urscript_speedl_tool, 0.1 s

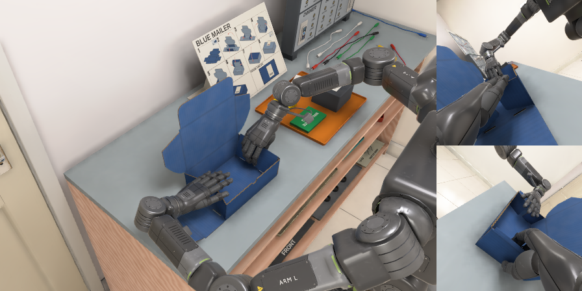R 139 918 901, -7 100 2, -67 -3 -74, 26, tips 15 38 125, 21 79 126, 4 79 125, -13 77 122, -28 71 110. L -18 938 710, 40 87 28, -60 48 -64, 29, tips 53 -104 75, 27 -143 97, 4 -154 102, -18 -145 97, -40 -125 83. Base. Camera 952, 0 69 72, 100 0 0

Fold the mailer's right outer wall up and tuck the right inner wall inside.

speedl(in_tool([-0.011, -0.006, 0.007, -0.21, -0.46, 0.03]), a=5) # right
rq_move(197) # right
set_thumb([0.000, 0.012, 0.000]) # right
set_index([0.000, 0.000, 0.000]) # right
set_middle([0.000, 0.000, 0.000]) # right
set_ring([0.000, 0.000, 0.000]) # right
set_little([0.000, 0.000, 0.000]) # right
speedl(in_tool([-0.003, -0.003, -0.016, 0.00, 0.00, 0.00]), a=5) # left
rq_move(174) # left
set_thumb([0.000, 0.000, 0.000]) # left
set_index([0.000, 0.000, 0.000]) # left
set_middle([0.000, 0.000, 0.000]) # left
set_ring([0.000, 0.000, 0.000]) # left
set_little([0.008, 0.026, 0.027]) # left
set_base([0.000, 0.000, 0.00])
